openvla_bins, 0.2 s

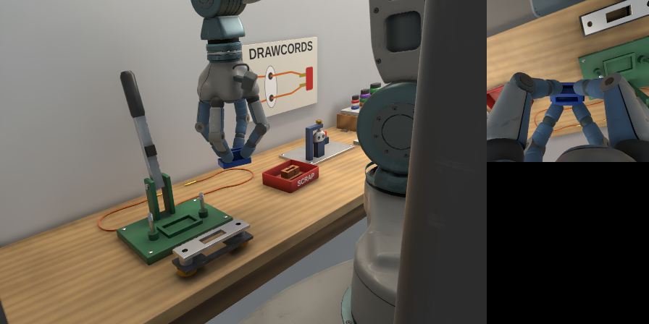R -19 -24 671, 7 93 36, -93 -7 37, 28, tips 0 -24 156, 25 0 156, 0 23 156, -23 0 156. Camera 1197, -7 -93 -35

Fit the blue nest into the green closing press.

94 138 108 126 102 119 21 128 128 128 128 128 128 128 128 128 128 128 128
